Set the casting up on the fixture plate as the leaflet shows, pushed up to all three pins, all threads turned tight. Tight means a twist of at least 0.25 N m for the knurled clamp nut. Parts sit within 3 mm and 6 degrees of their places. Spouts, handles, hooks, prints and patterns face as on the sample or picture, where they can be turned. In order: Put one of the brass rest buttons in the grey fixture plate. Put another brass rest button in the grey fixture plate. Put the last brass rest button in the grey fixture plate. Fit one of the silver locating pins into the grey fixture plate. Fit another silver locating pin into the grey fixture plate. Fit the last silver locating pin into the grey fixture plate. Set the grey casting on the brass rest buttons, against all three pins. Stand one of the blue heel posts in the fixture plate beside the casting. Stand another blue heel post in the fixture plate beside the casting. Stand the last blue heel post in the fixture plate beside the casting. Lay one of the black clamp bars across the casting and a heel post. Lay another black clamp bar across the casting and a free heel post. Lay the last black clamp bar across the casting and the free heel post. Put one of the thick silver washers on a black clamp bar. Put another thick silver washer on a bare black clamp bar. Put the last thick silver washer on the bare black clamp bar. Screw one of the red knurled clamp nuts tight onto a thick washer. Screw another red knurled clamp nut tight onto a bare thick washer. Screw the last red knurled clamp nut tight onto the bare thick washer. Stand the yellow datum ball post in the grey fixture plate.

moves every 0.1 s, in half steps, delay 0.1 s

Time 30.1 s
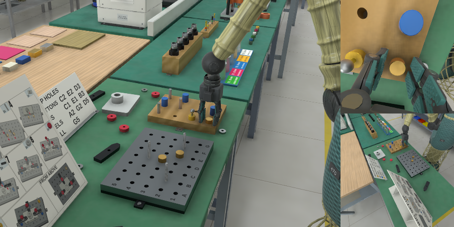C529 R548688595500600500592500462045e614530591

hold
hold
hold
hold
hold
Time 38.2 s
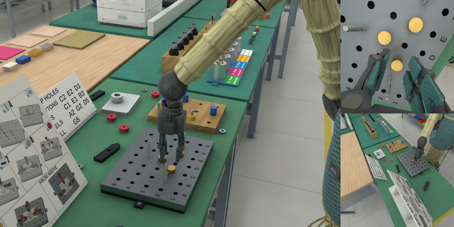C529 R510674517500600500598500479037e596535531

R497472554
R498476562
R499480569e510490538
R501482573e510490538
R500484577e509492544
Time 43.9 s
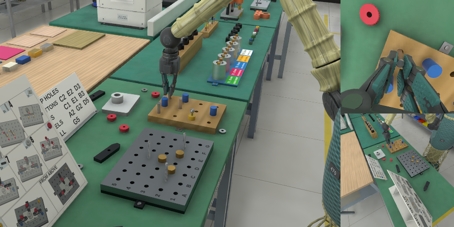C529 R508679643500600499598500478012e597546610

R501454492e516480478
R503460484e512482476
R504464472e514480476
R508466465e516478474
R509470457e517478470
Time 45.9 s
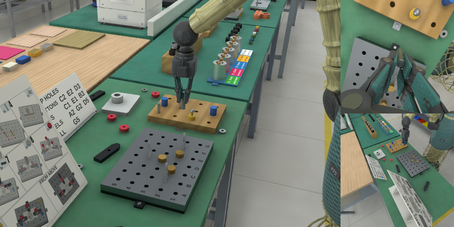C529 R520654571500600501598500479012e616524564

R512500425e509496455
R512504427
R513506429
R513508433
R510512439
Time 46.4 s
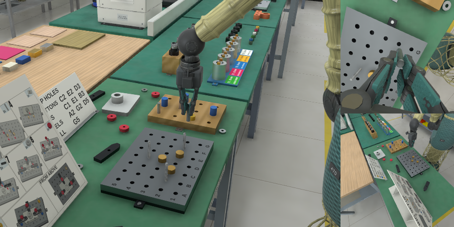C529 R524654551500600500598500478012e619523552

R509516443
R508520447
R510524451e493506467
R509526457
R506528462
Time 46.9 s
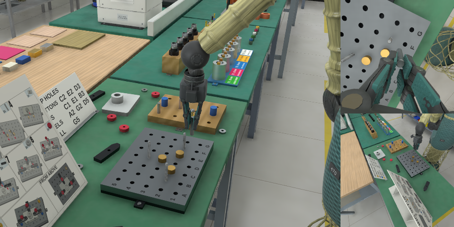C529 R527659535500600500598500479012e618523543

R505532470
R506536477
R503538480
R502540486
R501538492
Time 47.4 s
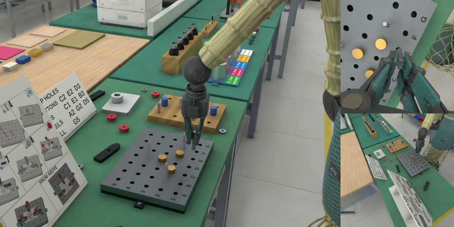C529 R528669527500600500598499479012e612526538

R503532496
R502518498
hold
hold
hold
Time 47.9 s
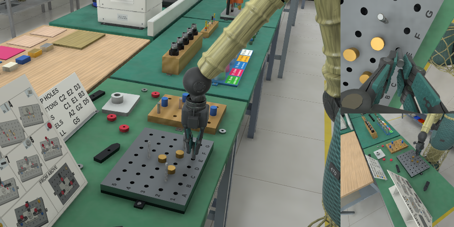C529 R528675526500600500598500479012e607528537

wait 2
R498502498
R498504498
R498508500
R500510500
R502510500
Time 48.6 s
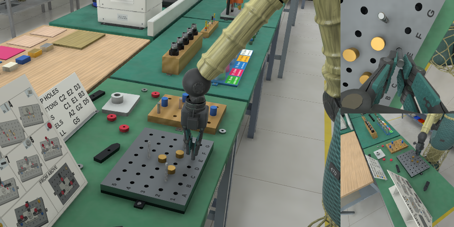C529 R528677526500600500598500479012e607529537

R502510498
R500512498500500500500
R500514500
R502514500
R502514500
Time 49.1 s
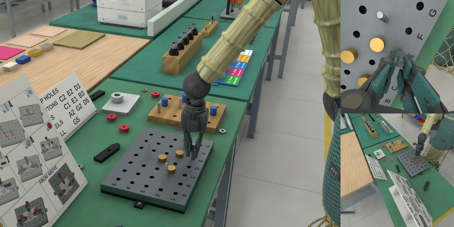C529 R528679526500600500598500479012e605529536

R502514498
R500516498
R500516500
R502514500
R502514500
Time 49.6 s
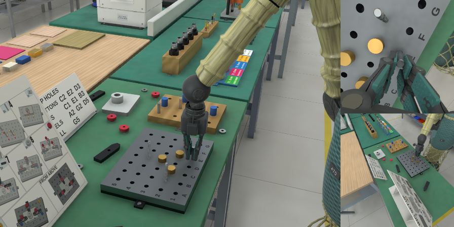C529 R528682526500600500598500479012e603531536

R502512498
hold
hold
R500516500e488506496
R500520500e485508496
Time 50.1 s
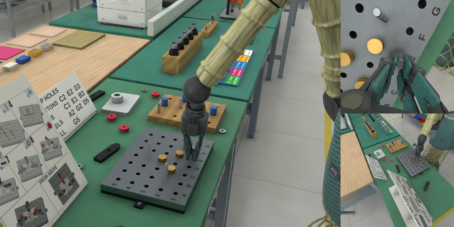C529 R528682526500600500598500479012e603531535

Re486508500
hold
hold
hold
R500512498498500500510
R500504498498500500509
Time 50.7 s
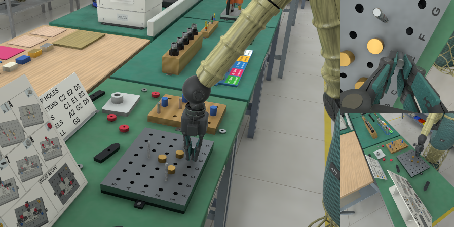C529 R528682526500600501598500479012e602531534

R500498500
R502492500
hold
hold
R500494500
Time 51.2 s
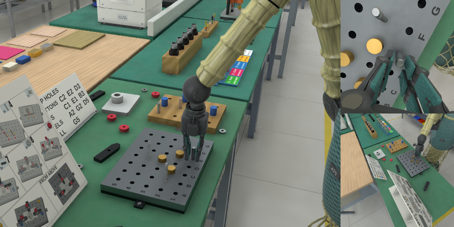C529 R528682526500600500598500479021e603531535

R500482500
R500464500
R500452500
R502454502
R501462508
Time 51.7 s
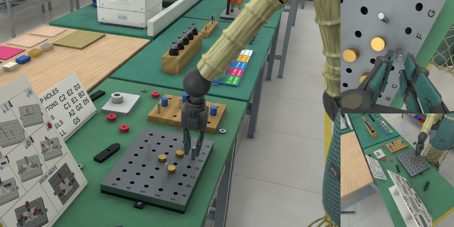C529 R528676526500600500598500479021e608528536

R497470516
R496474526
R496478536500498500500
R497480542500498500508
R496484550500498500500
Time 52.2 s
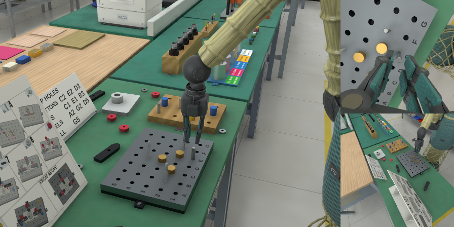C529 R527667532500600500598500479021e613525541

R495486560500496500500e505494533
R493488572500496500500
R493488582500496500500
R492492590502494500500
R491496594502494500500
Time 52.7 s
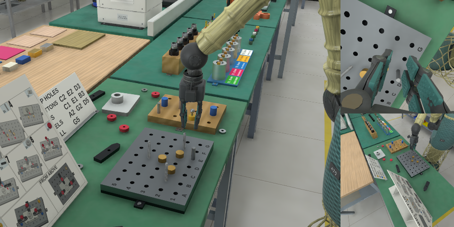C529 R526663550500600499598500482029e614524553

R493500598500494500500
R492500604500494500500e494508562
R491502608502494500500
R489504606502494500500
R491506606502494500500
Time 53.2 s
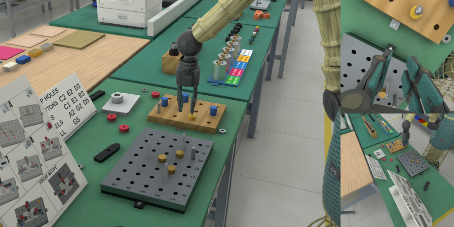C529 R523663577500600499599500488029e613525571

R491506608502494500500
R490508602502494500500
R490510591502494500500e490518553
R494514578502494500500e489518543
R494516566e488516537
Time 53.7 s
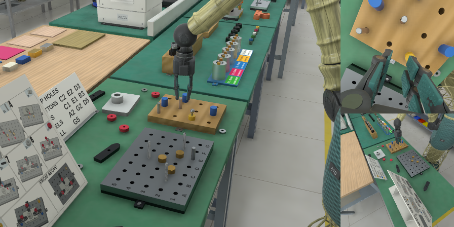C529 R521665606500600499600500494029e612530590

R496516554e487516530
R496518540e488514522
R498520524500498500500e488512514
R500518514e488510510
R499510506e493504505
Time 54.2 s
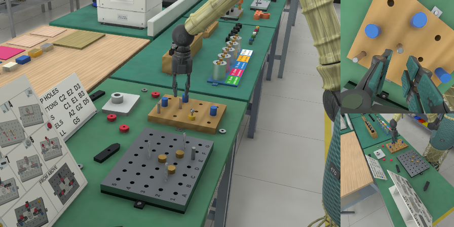C529 R520670619500600499600500496029e609534598

R500504500e496502499
Re498500498
hold
R500500498
R500510500
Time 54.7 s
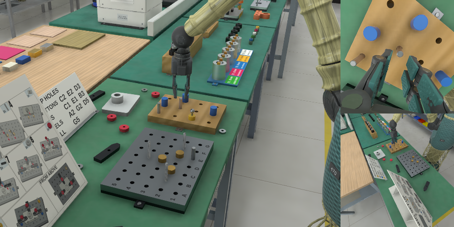C529 R520672620500600500600500496029e608535599

R502522500
R502536498
R502544498
R500540498
R500530498
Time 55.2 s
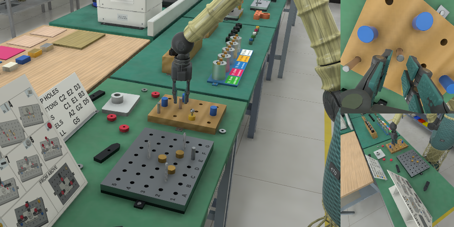C529 R520679620500600500600500496029e604537600

hold
R502502500
hold
R500500498500500500478
hold
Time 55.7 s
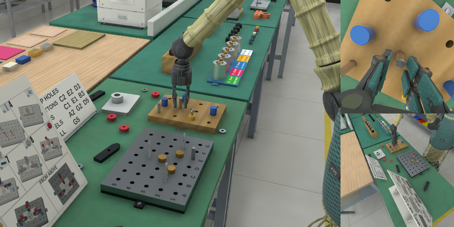C529 R520683620500600500600500496029e602539601

hold
hold
R500500500
hold
R500500500502500500504
hold
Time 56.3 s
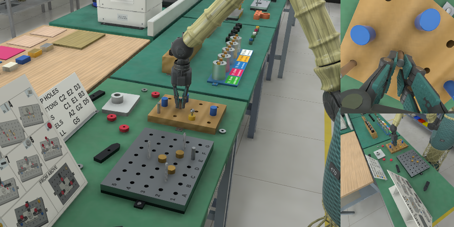C529 R520683620500600500600500496012e601539601

R500498498
R500496498
R500486500
R502472500
R502460498
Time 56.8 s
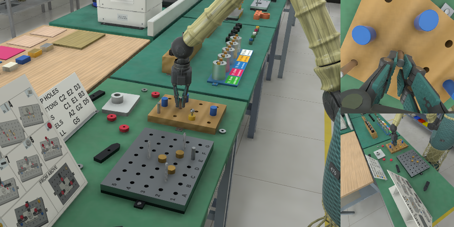C529 R520681620500600500600500496012e602538600

R501454496
R499454494
R500458488
R501462482
R502466476
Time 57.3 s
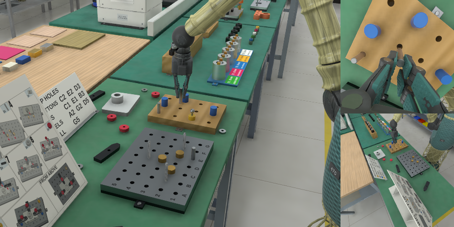C529 R520670618500600500600500496012e609534598

R501468468
R500470460
R500472451
R501474443
R502478438e509484459
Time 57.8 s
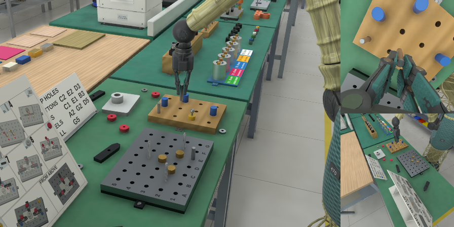C529 R520662608500600501600500496012e613530591

R501480431e507486457
R502482425e507486457
R503484419e507488455
R502484411e506488450
R502486401e504490446
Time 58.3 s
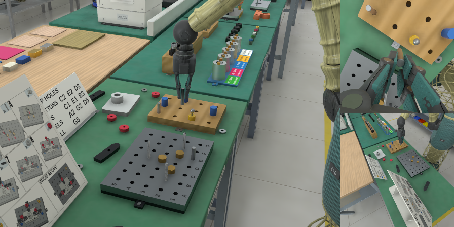C529 R520657588500600501600500496012e615526579

R502490395e503490444
R501492393e501492443
R501494393e501494441
R501494393e501498441
R502496395e501498443
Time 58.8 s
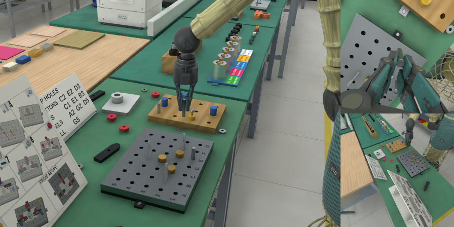C529 R521655559500600501600500496012e616524562

R502496399
R501500405
R500504413
R501506419
R501508427e495506457
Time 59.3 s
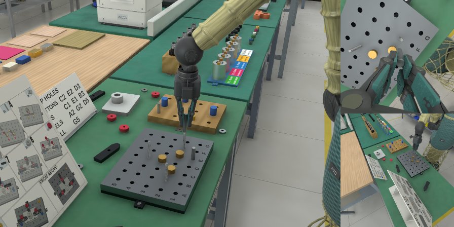C529 R521655533500600501600500496012e615524547

R500510435
R499512441
R500516447
R502518450
R501520454
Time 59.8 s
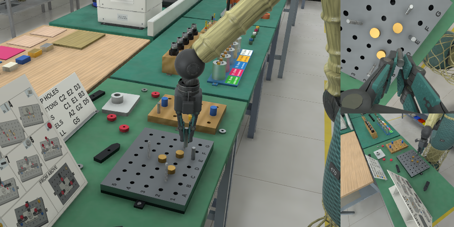C529 R521659517500600500600500496012e613526537

R500524460
R499528465
R501530470
R500536474e480514471
R501540480e478516472
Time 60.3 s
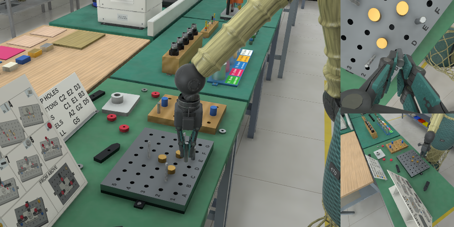C529 R521666506500600500600500496012e609529530

R500538486e478514482
R501534492e479512491
R500524498e485508496
Re494504499
hold
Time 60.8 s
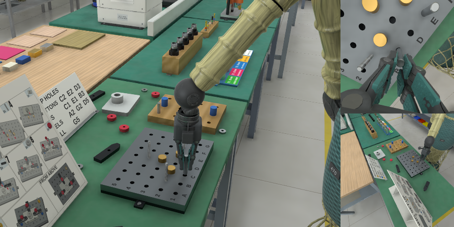C529 R521675504500600500600500496012e603532525

R502498500
hold
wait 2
R500500498
R500504498
R500508498
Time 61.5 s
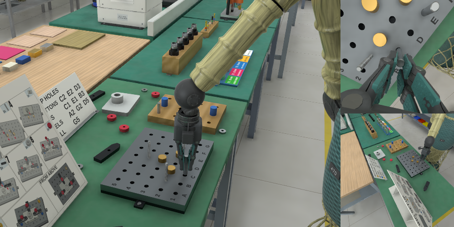C529 R521675504500600500600500496012e603532525

R500510500
R500508500
R502510498
R500512498
R500512500
